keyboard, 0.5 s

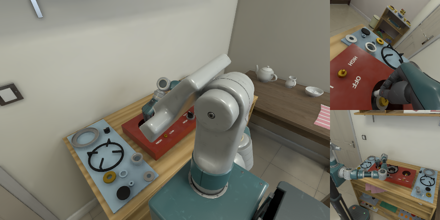R -96 609 674, -4 100 -5, -76 -6 -65, 0, tips 14 43 125, 16 54 126, 7 43 71, -10 40 62, -21 39 56. Base. Camera 1558, -2 61 79, 100 4 0

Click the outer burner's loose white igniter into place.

> f4 thumb 1 8 -4 index 3 -7 -3 middle 0 0 -4 ring 0 2 -4 little -1 1 -1
